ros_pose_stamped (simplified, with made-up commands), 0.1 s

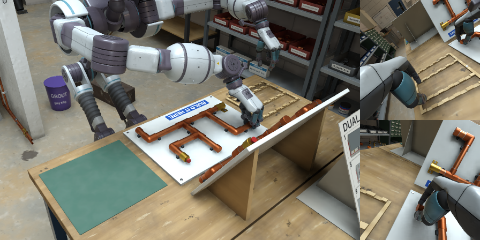R 849 178 835, 1 16 -99, 100 -5 0, 9, tips 22 38 153, 23 78 154, 9 56 79. L 667 486 932, 1 -1 -100, -100 0 -1, 21, tips 21 -29 153, 23 -87 155, 8 -54 93. Base. Camera 1481 -783 1607, -61 55 -57, 65 76 4
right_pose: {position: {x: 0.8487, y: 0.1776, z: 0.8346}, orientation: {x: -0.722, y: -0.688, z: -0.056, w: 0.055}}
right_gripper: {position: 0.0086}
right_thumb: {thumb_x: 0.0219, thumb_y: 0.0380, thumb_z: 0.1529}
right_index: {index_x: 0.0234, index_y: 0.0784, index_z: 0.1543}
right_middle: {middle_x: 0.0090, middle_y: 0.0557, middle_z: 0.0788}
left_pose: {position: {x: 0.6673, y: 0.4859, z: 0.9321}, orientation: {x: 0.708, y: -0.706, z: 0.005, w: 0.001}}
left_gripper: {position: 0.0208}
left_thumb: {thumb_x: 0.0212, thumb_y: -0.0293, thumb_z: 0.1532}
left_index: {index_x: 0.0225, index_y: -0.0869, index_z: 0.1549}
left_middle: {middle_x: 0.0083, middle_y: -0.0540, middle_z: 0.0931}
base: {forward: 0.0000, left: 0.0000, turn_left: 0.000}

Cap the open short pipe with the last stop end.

right_pose: {position: {x: 0.8487, y: 0.1754, z: 0.8346}, orientation: {x: -0.722, y: -0.689, z: -0.045, w: 0.043}}
right_gripper: {position: 0.0000}
right_thumb: {thumb_x: 0.0235, thumb_y: 0.0549, thumb_z: 0.1479}
right_index: {index_x: 0.0257, index_y: 0.0626, index_z: 0.1496}
right_middle: {middle_x: 0.0091, middle_y: 0.0558, middle_z: 0.0789}
left_pose: {position: {x: 0.6672, y: 0.4859, z: 0.9321}, orientation: {x: 0.708, y: -0.706, z: 0.005, w: 0.001}}
left_gripper: {position: 0.0210}
left_thumb: {thumb_x: 0.0214, thumb_y: -0.0291, thumb_z: 0.1532}
left_index: {index_x: 0.0223, index_y: -0.0871, index_z: 0.1549}
left_middle: {middle_x: 0.0082, middle_y: -0.0539, middle_z: 0.0930}
base: {forward: 0.0001, left: -0.0002, turn_left: 0.000}
